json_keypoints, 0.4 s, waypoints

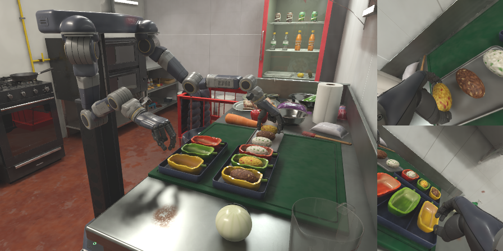R 464 -238 984, 37 -2 -93, 93 -3 37, 14, tips 15 32 124, 24 62 125, 6 61 125, -10 40 66, -21 39 59. L 721 240 925, 1 0 -100, -100 -9 -1, 71, tips 15 -5 124, 23 -91 125, 6 -90 125, -10 -41 59, -21 -41 53. Base. Camera 890 -904 1350, -43 83 -35, 89 46 -1
{"right": {"points": [419.3, -236.3, 1095.0, 448.3, -237.7, 977.4, 480.1, -238.7, 990.2], "thumb": [14.9, 32.2, 124.1], "index": [23.9, 61.6, 125.2], "middle": [6.3, 61.4, 125.3], "ring": [-9.7, 40.3, 65.5], "little": [-21.4, 39.1, 59.4]}, "left": {"points": [720.3, 239.8, 1045.0, 675.6, 235.9, 924.8, 766.2, 243.7, 925.2], "thumb": [14.8, -4.7, 124.1], "index": [23.5, -91.2, 125.3], "middle": [5.9, -90.2, 124.8], "ring": [-9.6, -41.2, 58.5], "little": [-21.4, -40.5, 53.1]}, "base": [0.0, 0.0, 0.000]}

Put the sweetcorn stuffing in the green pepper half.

{"right": {"points": [449.1, -322.8, 1100.4, 481.7, -328.3, 983.8, 512.8, -332.5, 997.7], "thumb": [14.9, 32.1, 124.0], "index": [23.7, 62.1, 125.2], "middle": [6.3, 61.0, 124.7], "ring": [-9.7, 40.3, 65.7], "little": [-21.3, 39.4, 59.6]}, "left": {"points": [721.2, 238.9, 1047.8, 684.6, 235.7, 927.7, 758.9, 242.2, 928.0], "thumb": [15.9, -12.7, 124.1], "index": [23.5, -86.2, 125.3], "middle": [5.9, -86.1, 124.8], "ring": [-10.6, -42.2, 57.5], "little": [-21.1, -40.5, 52.9]}, "base": [-0.1, 0.1, 0.000]}
